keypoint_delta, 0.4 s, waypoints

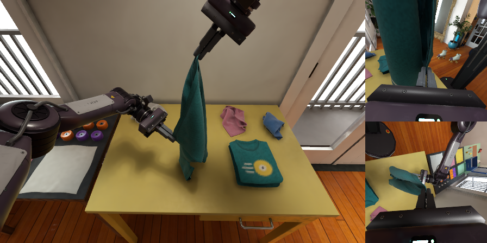R 43 188 424, -57 82 1, -80 -57 18, 2. L -35 502 410, 78 35 -51, -55 0 -84, 3. Base. Head 0 45. Camera 1533, 0 71 70, 100 0 0

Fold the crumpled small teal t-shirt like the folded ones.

R507503500503502497497497503 L488474498501511505503511514 B500500500
